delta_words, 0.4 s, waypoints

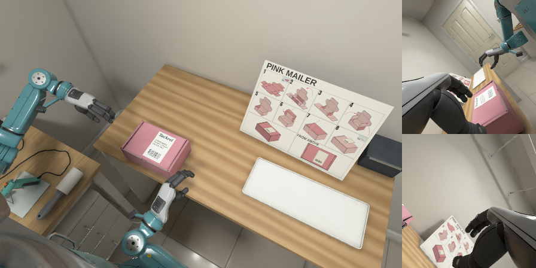R -87 737 303, 64 48 60, 23 -87 44, 52, tips 15 13 124, 21 80 125, 4 80 125. L -385 684 525, 40 91 -13, -86 42 28, 61, tips 14 -8 124, 21 -84 127, 4 -83 125. Base. Camera 873, -5 83 55, 100 6 0

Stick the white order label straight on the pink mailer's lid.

R right 2 up 2 near 1 tipright 1 open 1t500500500i500499500m500499500 L left 3 up 2 tipaway 0 open 3t501500500i500498499m499498500 B500499500
